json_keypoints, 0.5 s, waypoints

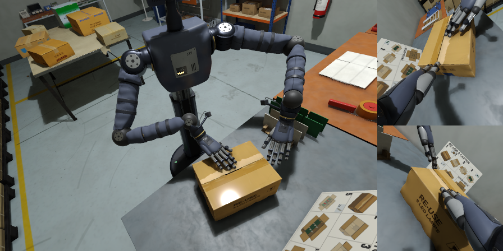R 451 -16 103, 14 6 -99, 89 43 16, 31, tips 55 104 74, 27 144 96, 3 155 99, -18 145 97, -40 123 85. L 521 246 128, -7 10 -99, -65 75 12, 28, tips 55 -104 74, 25 -141 100, 4 -154 102, -18 -145 98, -40 -123 85. Base. Camera 925 -214 862, -69 14 -71, 34 93 -15
{"right": {"points": [434.1, -23.5, 221.8, 428.6, -26.9, 99.3, 474.1, -5.1, 107.3], "thumb": [55.2, 103.7, 74.3], "index": [26.9, 144.1, 96.3], "middle": [3.5, 155.5, 99.0], "ring": [-17.6, 145.5, 97.2], "little": [-40.1, 122.6, 85.2]}, "left": {"points": [530.0, 233.9, 247.0, 505.3, 263.7, 130.9, 536.8, 227.4, 125.0], "thumb": [55.1, -103.8, 74.3], "index": [25.2, -140.9, 99.5], "middle": [4.2, -153.6, 101.9], "ring": [-17.8, -144.7, 97.8], "little": [-40.0, -122.8, 85.2]}, "base": [0.0, 0.0, 0.000]}

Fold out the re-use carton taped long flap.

{"right": {"points": [435.9, -23.0, 220.4, 429.0, -26.9, 98.1, 473.2, -5.1, 105.1], "thumb": [55.8, 104.2, 74.5], "index": [26.8, 143.8, 96.8], "middle": [5.8, 150.0, 105.9], "ring": [-17.4, 142.5, 99.8], "little": [-39.9, 122.7, 85.6]}, "left": {"points": [535.3, 232.7, 271.4, 510.3, 262.1, 155.1, 542.3, 225.6, 149.3], "thumb": [55.0, -104.0, 74.4], "index": [28.4, -145.0, 95.1], "middle": [4.4, -152.9, 102.4], "ring": [-17.3, -144.9, 97.8], "little": [-40.0, -122.6, 84.6]}}
